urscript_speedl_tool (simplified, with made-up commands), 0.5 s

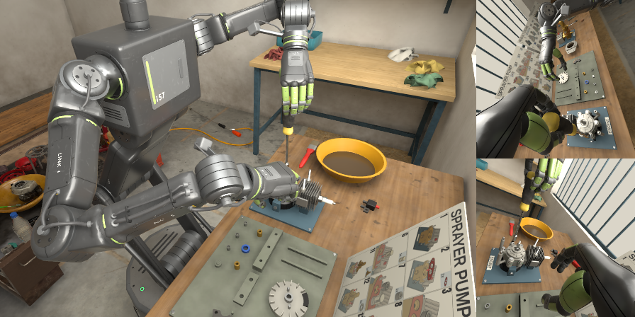R 69 463 483, 14 95 30, 83 -27 49, 46, tips 15 16 124, 23 77 125, 6 77 125, -10 40 66, -21 39 59. L 117 360 696, 2 100 1, 7 -1 100, 24, tips 10 -27 123, 18 -64 125, 2 -67 125, -13 -60 121, -28 -62 109. Base. Camera 1476, -1 60 80, 100 2 0

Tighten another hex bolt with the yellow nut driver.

right: speedl(in_tool([0.000, 0.000, 0.000, 0.00, 0.00, 0.00]), a=5)
right: rq_move(134)
right: set_thumb([0.000, 0.000, 0.000])
right: set_index([0.000, 0.000, 0.000])
right: set_middle([0.000, 0.000, 0.000])
right: set_ring([0.000, 0.000, 0.000])
right: set_little([0.000, 0.000, 0.000])
left: speedl(in_tool([-0.004, -0.003, -0.004, 0.02, 0.04, -0.17]), a=5)
left: rq_move(232)
left: set_thumb([0.000, 0.000, 0.000])
left: set_index([0.000, 0.000, 0.000])
left: set_middle([0.000, 0.000, 0.000])
left: set_ring([0.000, 0.000, 0.000])
left: set_little([0.000, 0.000, 0.000])
set_base([0.000, 0.000, 0.000])
